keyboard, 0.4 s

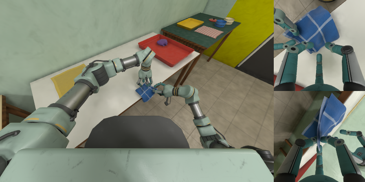R 138 572 415, -71 53 46, -44 -85 29, 14, tips 0 -8 146, 8 7 145, -23 13 147. L 54 534 446, 0 100 0, -82 0 -57, 37, tips 0 26 147, 23 -13 146, -23 -13 147. Base. Head 0 54. Camera 588, 0 82 58, 100 0 0

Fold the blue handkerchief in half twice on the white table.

R> thumb 0 1 0 index 7 3 2 L> x1
